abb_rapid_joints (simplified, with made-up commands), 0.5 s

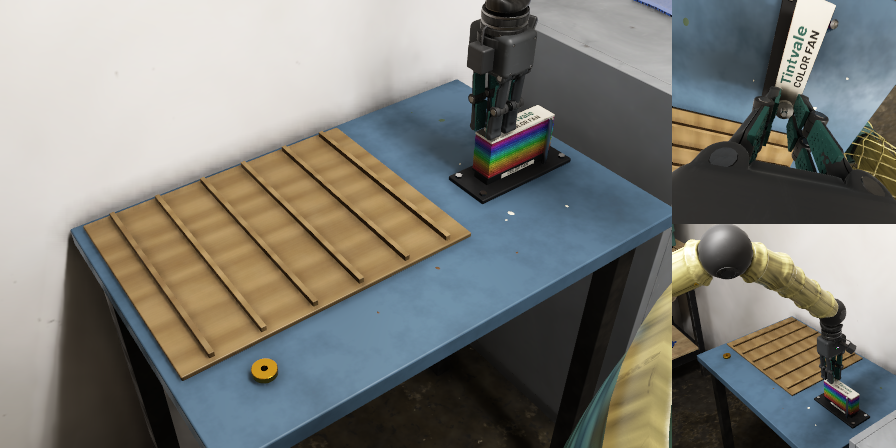R joints 143 53 -3 95 -56 -49 105, 655 -649 896, -1 0 -100, -98 21 1, 20. Torso joints 661. Base. Camera 133 187 1500, 55 -53 -64, -71 -70 -3
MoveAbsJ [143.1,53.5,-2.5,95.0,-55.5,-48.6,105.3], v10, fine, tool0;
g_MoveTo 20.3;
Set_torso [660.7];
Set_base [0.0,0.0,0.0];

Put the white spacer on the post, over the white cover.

MoveAbsJ [142.2,53.3,-2.3,94.8,-55.4,-48.0,105.3], v20, fine, tool0;
g_MoveTo 15.6;
